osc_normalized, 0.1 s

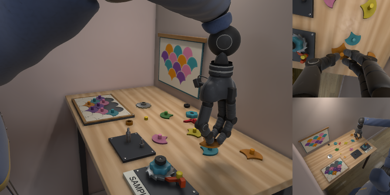R 690 -480 89, 1 0 -100, 100 3 1, 6, tips 0 -14 176, 15 15 178, -15 13 177. Base. Camera 224 -878 395, 49 81 -32, 86 -51 2

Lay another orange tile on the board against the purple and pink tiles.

[-0.028, 0.168, 0.009, -0.005, 0.004, 0.129, 0.97, 0.000, 0.000, 0.000, 0.000, 0.000, 0.000, 0.000, 0.000, 0.000, 0.000, 0.000, 0.000]
